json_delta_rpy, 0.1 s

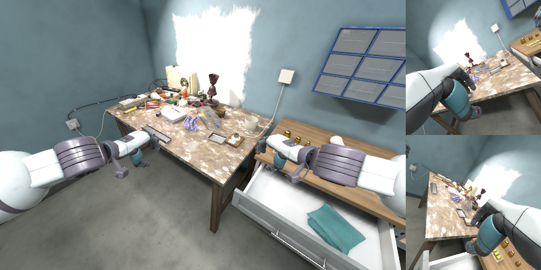R 643 -242 970, 36 10 -93, 89 25 37, 50, tips 21 23 153, 30 93 155, 6 93 155. L 655 206 977, 35 -13 -93, -86 33 -38, 50, tips 21 -23 153, 30 -93 155, 5 -94 154. Base. Head 0 37. Camera 224 0 1403, 80 0 -60, 0 -100 0

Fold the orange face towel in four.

{"base": {"forward": -3.8, "left": 2.9, "turn_left": 3.7}}
